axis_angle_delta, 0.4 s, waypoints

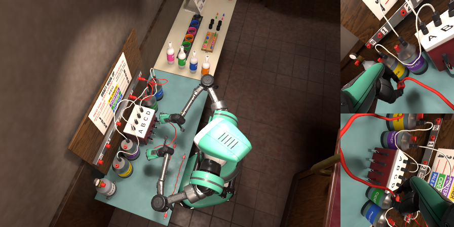R 452 -215 297, 38 -69 -61, 75 62 -23, 5, tips 14 34 124, 15 62 125, 7 45 62, -10 43 56, -22 42 51. L 455 91 219, 16 9 -98, -95 -24 -18, 7, tips 14 -30 124, 16 -58 126, 7 -45 63, -10 -42 56, -22 -42 51. Base. Camera 108 473 1857, 18 -41 -89, -95 -32 -4

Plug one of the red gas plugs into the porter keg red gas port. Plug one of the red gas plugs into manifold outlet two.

right position: 6.5 10.8 7.5; rotation: -0.24 0.26 0.94 23.2; gripper: 0.0; thumb: 0.5 3.4 -1.7; index: 0.7 -3.3 -1.6; middle: 0.0 0.0 0.0; ring: 0.0 -0.1 0.0; little: 0.1 -0.1 0.1
left position: 2.9 1.9 7.4; rotation: -0.89 -0.27 0.37 23.1; gripper: 0.0; thumb: 0.6 -3.6 -1.7; index: 0.7 3.6 -2.1; middle: 0.0 0.0 0.0; ring: -0.1 0.0 0.1; little: 0.1 0.1 0.1
base: 0.0 0.0 0.0
